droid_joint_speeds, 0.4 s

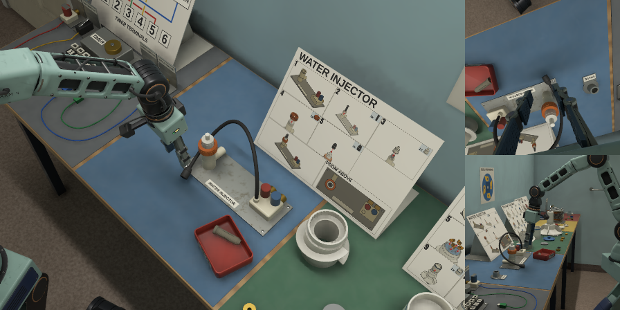R joints 37 21 3 104 2 46 -8, 458 -279 151, 15 -6 -99, 45 89 2, 46. Torso joints 279. Base. Camera -175 -672 1149, 55 21 -81, 37 -93 0

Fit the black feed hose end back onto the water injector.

[0.50, 0.18, 0.40, 0.36, 0.30, -0.69, -1.32, 0.67, 0.001, 0.000, 0.000, 0.000]
